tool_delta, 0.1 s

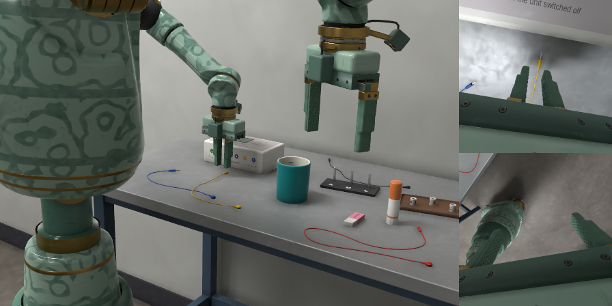R 158 205 789, 0 100 0, 45 0 -89, 110. L -8 460 1432, -1 100 0, 79 1 -61, 22. Base. Camera 1296, 1 29 96, 100 -2 0

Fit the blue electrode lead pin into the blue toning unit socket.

R500500500 L482470479500500524504
